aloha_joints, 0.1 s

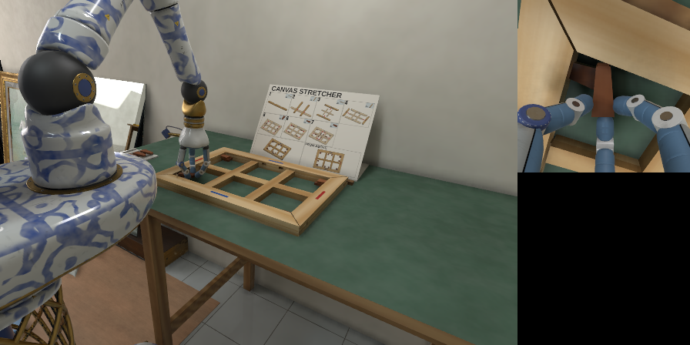R joints -17 39 -11 121 22 25 -3, 431 58 30, -5 3 -100, 99 -15 -5, 17, tips 0 -20 148, 15 10 148, -9 7 147. Torso joints 589. Base. Camera -218 -581 404, 79 49 -38, 54 -84 3
[-0.303, 0.683, -0.193, 2.107, 0.378, 0.430, -0.047, 0.12, 0.000, -0.020, 0.148, 0.015, 0.010, 0.148, -0.009, 0.007, 0.147, 0.589, 0.000, 0.000, 0.000]

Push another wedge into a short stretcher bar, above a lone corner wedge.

[-0.312, 0.683, -0.191, 2.111, 0.381, 0.427, -0.040, 0.10, 0.000, -0.019, 0.147, 0.014, 0.008, 0.147, -0.009, 0.007, 0.147, 0.589, 0.000, 0.000, 0.000]
